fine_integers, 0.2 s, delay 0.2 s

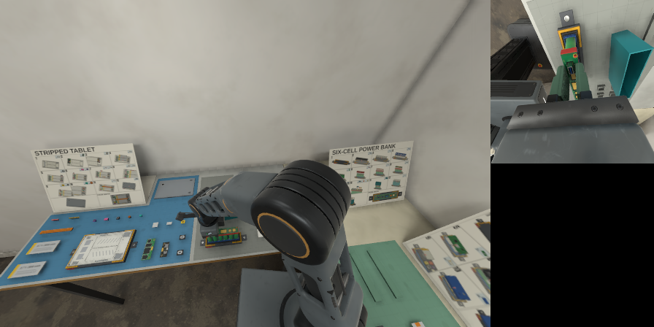R 283 313 925, 0 0 -100, 98 19 0, 15. Base. Camera 22 173 1530, 72 6 -69, 8 -100 0
28318,31333,92549,19935,24232,-33,1477,0,0,0

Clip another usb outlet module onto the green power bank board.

29621,29253,94262,19938,24232,-29,1877,0,3,-3
